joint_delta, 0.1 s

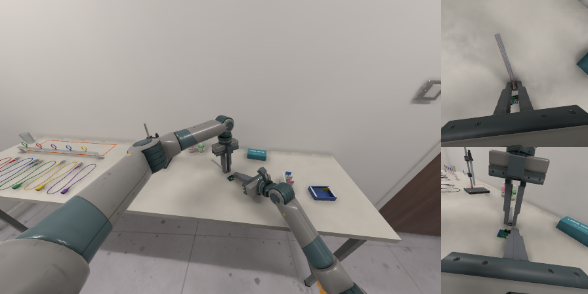R joints 23 17 -28 111 -146 54 -4, 686 -13 817, 68 62 -38, 67 -74 0, 0. L joints 80 11 -79 60 83 -93 85, 721 42 815, -10 -7 -99, 60 -80 0, 16. Torso joints 622. Camera 143 9 1365, 82 9 -57, 11 -99 0

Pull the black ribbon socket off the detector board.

R501500499498500503500501 L499501499501498502501484
